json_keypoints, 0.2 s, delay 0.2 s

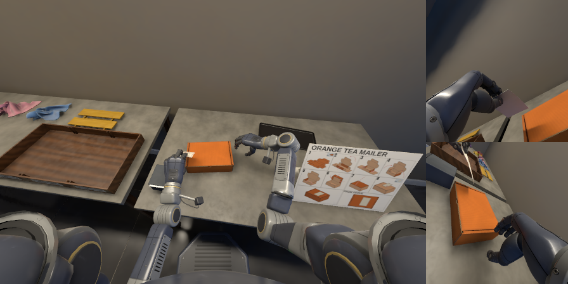R 531 -150 920, 16 22 -96, 56 78 27, 47, tips 15 16 124, 20 77 126, 4 78 126, -13 79 122, -28 80 109. L 445 127 1000, 87 -3 -50, -50 2 -87, 0, tips 15 -41 124, 24 -52 125, 6 -53 125, -10 -43 56, -22 -42 51. Base. Head 0 52. Camera 108 -1 1525, 62 0 -78, 0 -100 0
{"right": {"points": [512.6, -177.0, 1035.6, 512.7, -176.4, 911.1, 550.2, -124.2, 929.2], "thumb": [14.8, 15.7, 124.3], "index": [20.5, 77.2, 125.6], "middle": [4.1, 77.7, 125.6], "ring": [-12.8, 78.5, 121.6], "little": [-27.7, 80.5, 109.2]}, "left": {"points": [341.2, 130.3, 1059.9, 440.1, 127.4, 991.2, 450.1, 127.0, 1008.5], "thumb": [15.1, -41.4, 124.3], "index": [24.1, -51.9, 125.5], "middle": [5.8, -53.2, 124.6], "ring": [-9.9, -42.9, 56.0], "little": [-21.8, -41.6, 51.1]}, "base": [0.0, 0.0, 0.000], "head": [0.000, 0.899]}

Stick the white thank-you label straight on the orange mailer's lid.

{"right": {"points": [512.5, -177.0, 1035.5, 512.5, -176.4, 910.9, 550.1, -123.9, 929.2], "thumb": [14.9, 15.6, 124.3], "index": [20.4, 77.4, 125.6], "ring": [-12.9, 79.0, 121.3], "little": [-27.7, 80.6, 108.8]}, "left": {"points": [399.8, 52.0, 1048.5, 498.5, 54.4, 979.5, 508.5, 54.5, 996.8], "thumb": [16.9, -51.2, 121.1], "index": [22.1, -45.1, 123.1], "middle": [5.5, -48.9, 122.4], "ring": [-10.0, -43.2, 55.8], "little": [-21.5, -41.6, 51.1]}, "base": [0.0, 0.1, 0.000]}
